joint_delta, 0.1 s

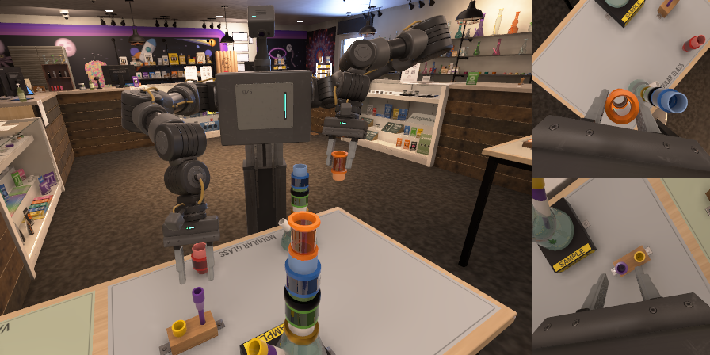R joints 92 16 -104 61 -63 -5 -51, 725 -186 151, 35 4 -93, 11 -99 0, 48. L joints 122 37 -108 129 -64 3 -34, 483 183 301, 29 -20 -94, -59 -80 -1, 45. Torso joints 764. Base. Camera 1200 -55 561, -92 4 -38, 6 100 -3

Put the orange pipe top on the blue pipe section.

R501501500501499500501500 L534460540546511549538490 B500500500
